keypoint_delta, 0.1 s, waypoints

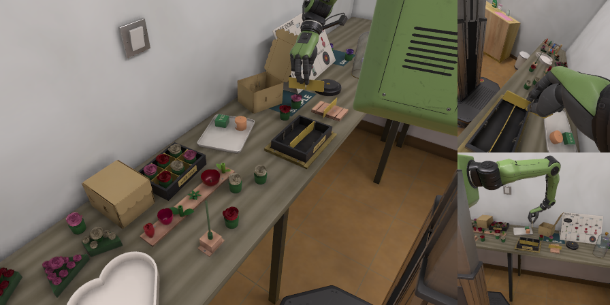R 218 494 950, 3 99 -15, -58 -11 -81, 0, tips 15 41 124, 24 52 126, 7 54 125, -10 42 56. Base. Camera 723, -2 63 77, 100 4 0

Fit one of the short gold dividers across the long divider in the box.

R498500500505500502499499496t502514495i498493497m499495498r500500500 B500500472
